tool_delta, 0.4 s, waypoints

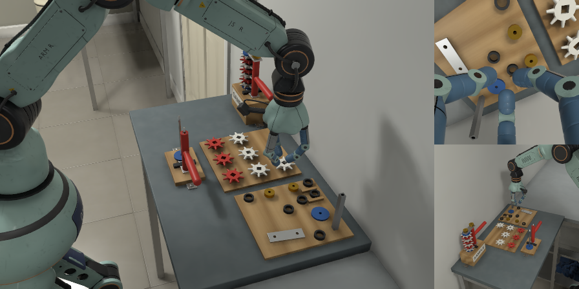R 141 621 765, 1 100 1, 67 -1 74, 18, tips 0 -20 145, 13 8 145, -13 8 145. Base. Camera 771, 0 61 79, 100 0 0

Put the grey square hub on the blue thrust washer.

R353522514500499500508t500499501i505503502m495503502 B500500500
